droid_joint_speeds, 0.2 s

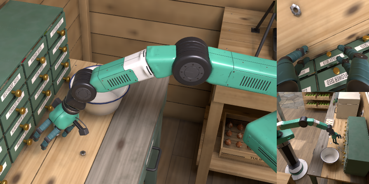R joints -55 72 46 0 34 -58, 507 649 66, 28 40 -87, -43 86 26, 79, tips 18 -48 147, 18 47 146, -18 47 146, -18 -47 146. Torso joints 896. Camera -362 877 1006, 64 -40 -66, -52 -86 3

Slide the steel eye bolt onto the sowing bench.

[0.00, -0.05, 0.15, -0.07, -0.20, -0.12, 0.37, 0.000, 0.000, 0.000, 0.000, 0.000, 0.000, 0.000, 0.000, 0.000, 0.000, 0.000, 0.000, 0.000]
